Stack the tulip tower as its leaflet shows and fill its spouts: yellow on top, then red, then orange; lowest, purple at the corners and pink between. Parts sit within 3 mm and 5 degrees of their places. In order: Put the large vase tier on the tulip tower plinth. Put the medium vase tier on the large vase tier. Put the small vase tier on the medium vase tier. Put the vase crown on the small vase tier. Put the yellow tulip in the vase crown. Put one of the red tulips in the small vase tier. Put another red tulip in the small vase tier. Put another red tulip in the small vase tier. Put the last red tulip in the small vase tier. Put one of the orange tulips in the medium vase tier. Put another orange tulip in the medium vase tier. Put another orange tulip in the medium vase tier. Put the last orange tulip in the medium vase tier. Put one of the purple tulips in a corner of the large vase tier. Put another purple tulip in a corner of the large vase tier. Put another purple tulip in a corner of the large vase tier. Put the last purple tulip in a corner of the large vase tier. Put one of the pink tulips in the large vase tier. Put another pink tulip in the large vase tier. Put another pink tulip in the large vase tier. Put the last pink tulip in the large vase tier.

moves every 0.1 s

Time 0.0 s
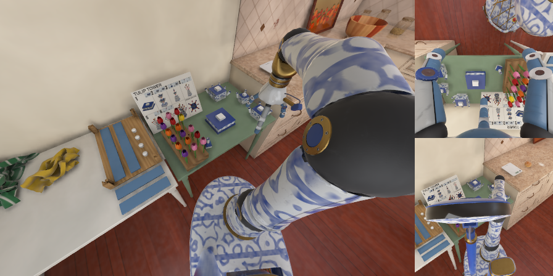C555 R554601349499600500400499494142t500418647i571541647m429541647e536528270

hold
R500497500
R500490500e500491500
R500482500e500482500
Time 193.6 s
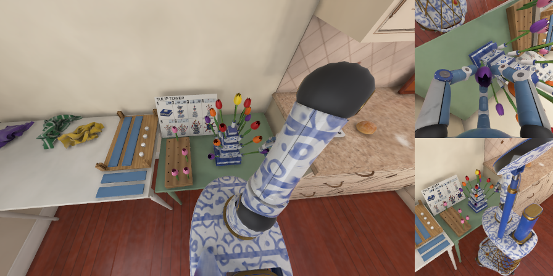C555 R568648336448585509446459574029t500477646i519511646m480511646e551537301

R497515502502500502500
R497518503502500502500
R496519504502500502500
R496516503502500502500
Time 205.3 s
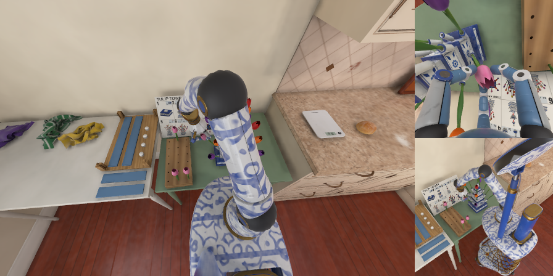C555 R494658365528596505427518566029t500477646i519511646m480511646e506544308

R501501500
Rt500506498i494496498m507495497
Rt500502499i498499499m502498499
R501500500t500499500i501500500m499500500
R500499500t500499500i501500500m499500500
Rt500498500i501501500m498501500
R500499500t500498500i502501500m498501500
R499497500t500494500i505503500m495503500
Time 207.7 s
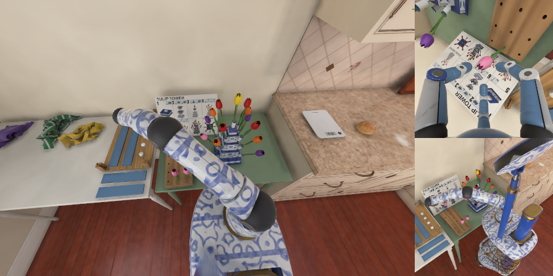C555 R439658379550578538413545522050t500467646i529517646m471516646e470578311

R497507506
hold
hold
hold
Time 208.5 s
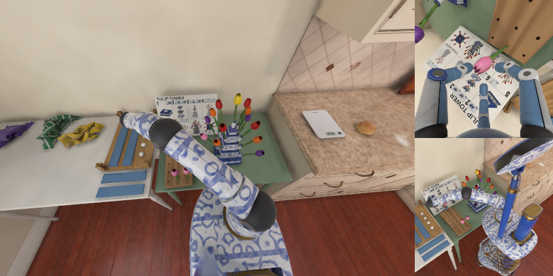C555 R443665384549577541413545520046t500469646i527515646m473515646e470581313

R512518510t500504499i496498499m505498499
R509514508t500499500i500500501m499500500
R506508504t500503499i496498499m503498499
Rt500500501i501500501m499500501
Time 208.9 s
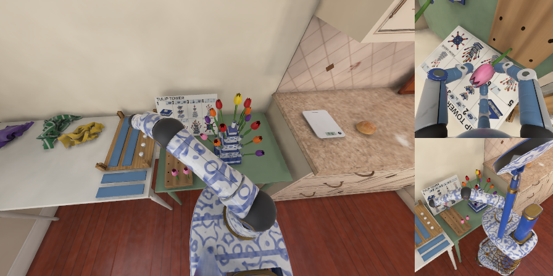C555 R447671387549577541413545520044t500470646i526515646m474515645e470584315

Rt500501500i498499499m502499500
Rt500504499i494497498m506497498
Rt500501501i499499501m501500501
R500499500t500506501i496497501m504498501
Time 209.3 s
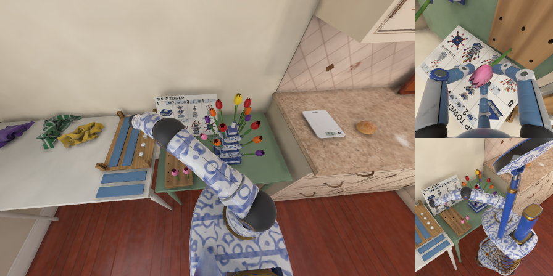C555 R447671387549577541413545520037t500472646i522513645m478513645e470583315

Rt500510501i503502501m507496502
R500498500t500509500m509495500
Rt500501499i497498499m500500499
R500499500t500503498i492495498m503497497
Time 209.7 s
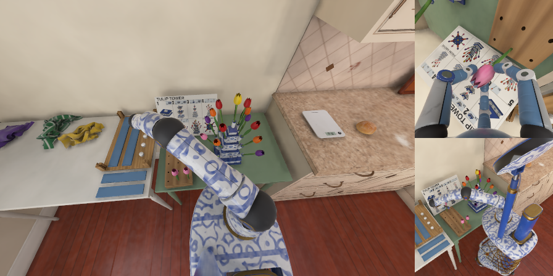C555 R447671387549577541413545520033t500477648i524514646m481513647e470583315

R500498500t500505497i490494497m506494496
R500490500t500506497
R500482500i493496498
R500474500
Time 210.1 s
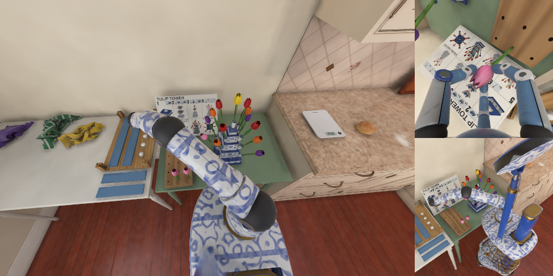C555 R447667387549577541413545520032t500477646i522513646m480511646e471581314

R501469500
R501472500
R501480500
R500490500
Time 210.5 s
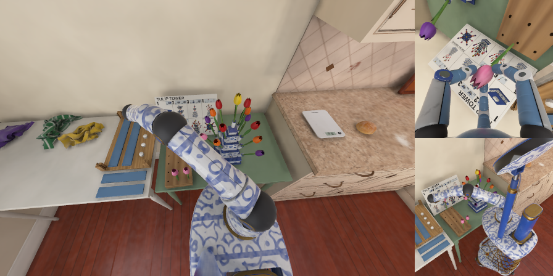C555 R447656387549577541413545520031t500477646i522513646m480511646e473575313

hold
hold
hold
R501485501498499500500
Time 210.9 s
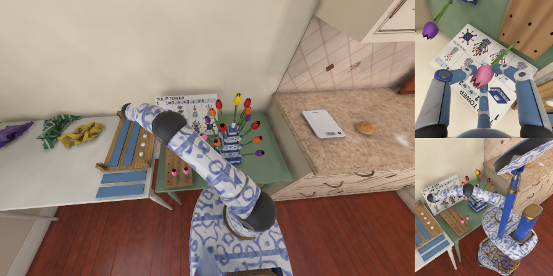C555 R447655387549577541413545520031t500477646i522513647m480511646e473575313

R502469501497499500500
R505457500496499500500i493497497m506494496
R508450499496499500500
R514447499496499501500
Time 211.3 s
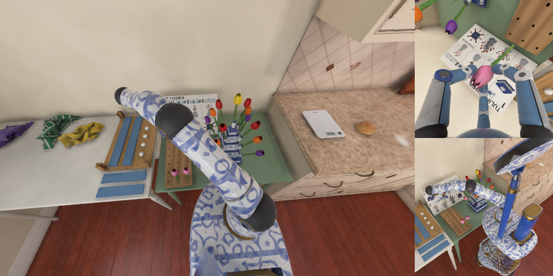C555 R449635387548580538412545515031t500477646i521513646m480511646e478567312

R520448499496499500500t499507498i492495497m508494497
R528453499496499500500i491495496m509494496
R534459499496499500500t499508497i491494496m510493496
R541465501497499500500t499508497
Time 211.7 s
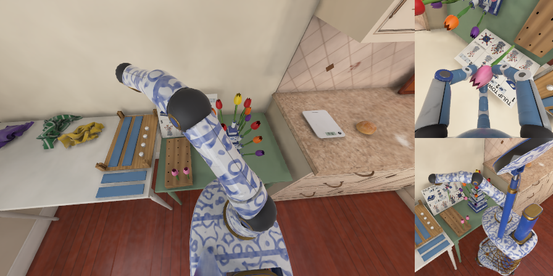C555 R462616387546582534411545511031t500477646i521513646m480510646e489554309

R545470506497499500500t499508497
R546475514496499500500t499508497m510493495
R545479522495499500500
R542484531494499500500
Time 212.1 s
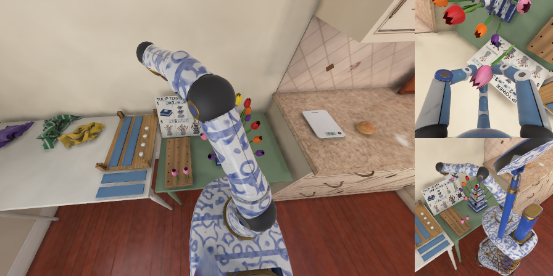C555 R481606394544584530411545506031t500477646i521513646m480510646e501546308

R540488536494498500500
R540496537493498500500
R541504535492497500500
R542514530491497500500
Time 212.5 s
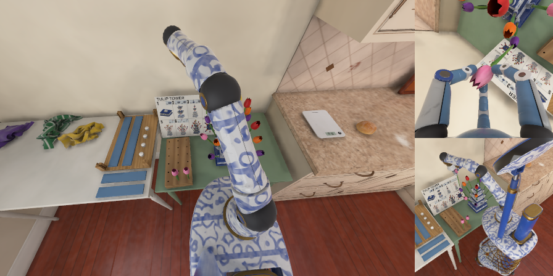C555 R499606409543588521411545497030t500477646i521513646m480510646e506553320

R542523523491497501500
R541531515492497501500t499507497i494496497m508494496
R539536509492496501500t499506498i495496498m507495497
R537539504492496501500t499507497i493496497m508494496
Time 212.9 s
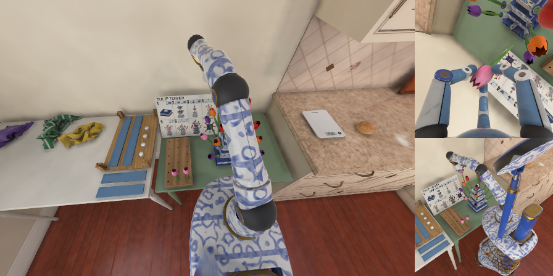C555 R516620414541591511410542487031t500477646i521513646m480510646e514558329

R535540501492497501500t499508497i492495497m509493496
R532539499493498501500t499508497m510493495
R527535498494498501500t499508497
R517527496t499508497
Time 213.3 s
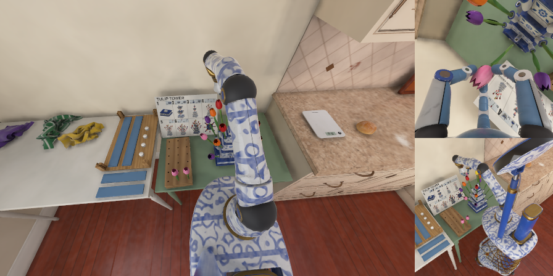C555 R529636413539592503410539480030t500477646i521513646m480510646e520561333

R508518495498499500500t499508497
R503511495
R501508495t499507497i493496497m508494496
R500506495t499505498i495497498m506495497
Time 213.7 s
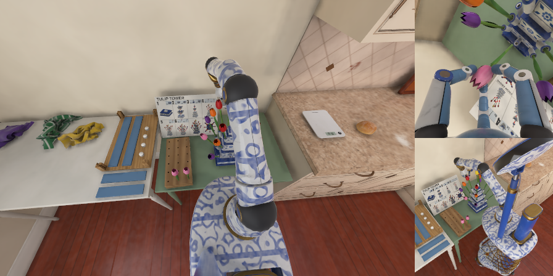C555 R531641411539592502410539479031t500477646i521513646m480510646e521561333

R499506496
R500504498
hold
hold
hold
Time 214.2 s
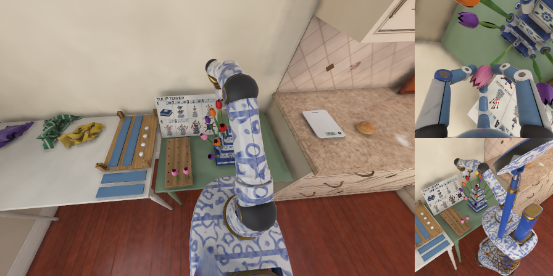C555 R530643410539592502410539479031t500477646i521513646m480510646e521560333

R497504497499500500500
R494507495497500500500
R495508496
R499508499
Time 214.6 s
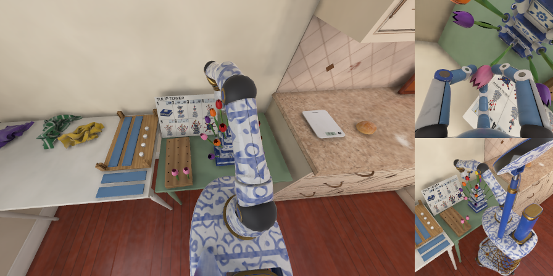C555 R529645409539592500410538478031t500477646i521513646m480510646e521562333

R501509499
R500510498
R500512497499500500500
R500514495498500500500
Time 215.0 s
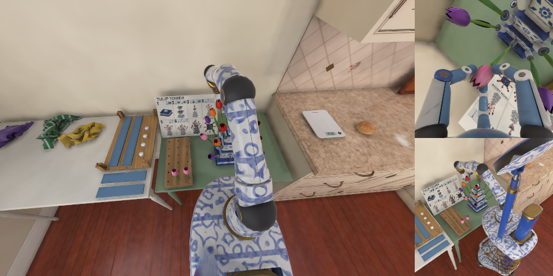C555 R529650408539592499410538477031t500477646i521513646m480510646e520563334

R501518494497500500500
R501519493496500500500
R500516494
R500512495499500500500
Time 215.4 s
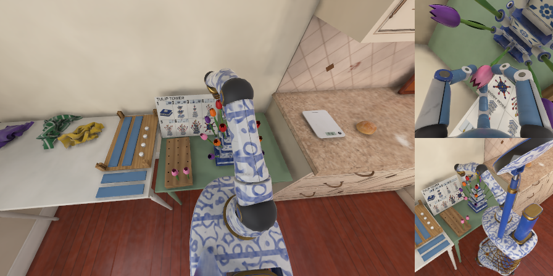C555 R529657405539592495410537476031t500477646i521513646m480510646e520565336

R500506497
R500502499499500500500t499506498m507494497
Rt499508498i494497498m508494497
Rt499509497i493496497m509494496
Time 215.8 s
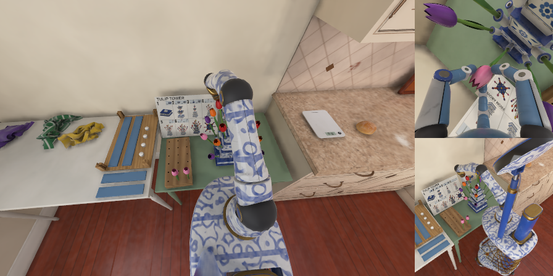C555 R529658405540592494411537475031t500476646i520512646m479509646e520566336

Rt499509497i492496497m510494496
Rt499507497i494497498m507495497
Rt500502499i498499499m503498499
R500501500t500499500i501500500m499500500
R500500500t500499500i501501500m499501500
R500499500t500499500i502501500m498501500
Rt500498500i502502500m498501500
R499497501t500494500i505503500m495504500
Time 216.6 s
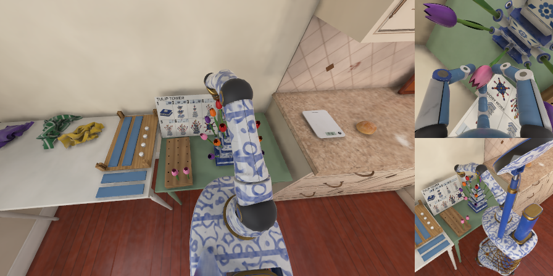C555 R529658405540592494410537475035t500473647i522513646m477510646e520566336

R497489503t500493500i506504501m494505501
R494480504m495505501
R492471505501500500500i503502501
R489465507502501500500m499502500
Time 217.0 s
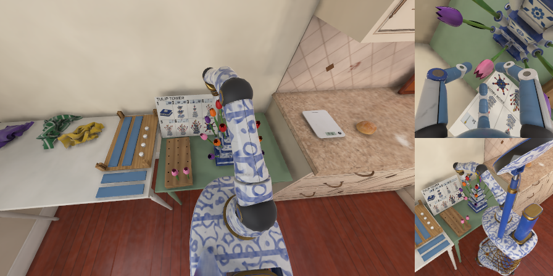C555 R527650407539592495410537476049t500467647i528516646m472515647e519564335

R484459507503502501500
R478454505503502501500
R471455498504502501500
R465461492504502501500i501500500
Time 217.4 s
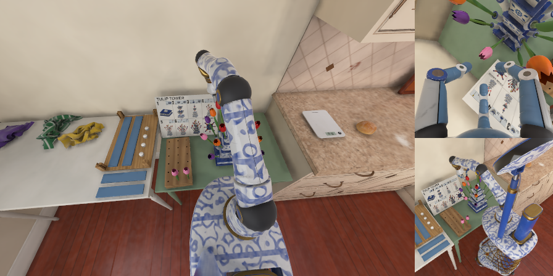C555 R517632408538593499409537480050t500467647i528516647m471516646e516561332

R459474482503502500500
R456488474502502500500
R459499465502502501500
R464505459503502501500
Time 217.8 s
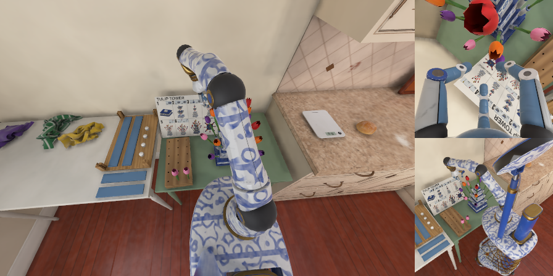C555 R499625398537593502408537484050t500467647i529516647m471516646e510554323

R469509455503502501500e490477468
R472512454504502501500
R476515452504503502500
R479516451504503502500
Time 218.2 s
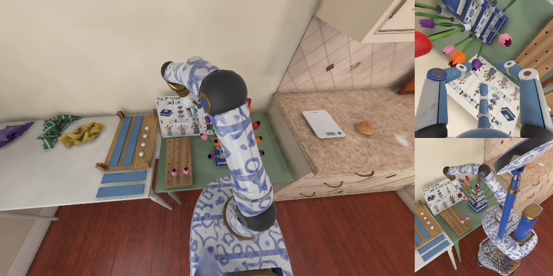C555 R487630378536593507408537490050t500467647i529516647m471516646e507545310

R481516451504503502500
R482517450504503501500
R483518450505503501500
R483518450505503502500
